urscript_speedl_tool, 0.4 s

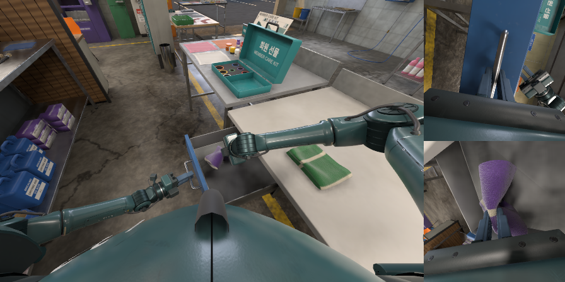R 63 511 396, -20 83 51, 29 55 -78, 11. L -95 579 320, 79 17 59, 17 -98 6, 12. Base. Head 0 48. Camera 1312, 0 74 67, 100 0 0

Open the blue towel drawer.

speedl(in_tool([0.002, 0.074, 0.006, -0.07, 0.00, 0.00]), a=5) # right
rq_move(241) # right
speedl(in_tool([0.000, 0.000, 0.000, 0.00, 0.00, 0.00]), a=5) # left
rq_move(254) # left
set_base([0.000, 0.000, 0.000])
set_head([0.00, 0.00])
